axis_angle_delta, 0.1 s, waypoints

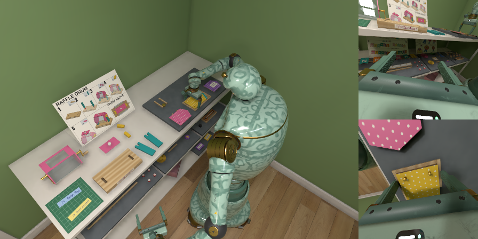R 433 -251 43, 0 0 -100, 98 -20 0, 110. L 282 506 -25, 77 -64 -7, -64 -77 -4, 110. Base. Camera 10 786 1132, 29 -59 -75, -87 -49 4

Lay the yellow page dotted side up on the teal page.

right position: 0.0 0.1 1.1; rotation: 0.44 0.79 -0.42 1.0
left position: 0.0 0.0 0.1
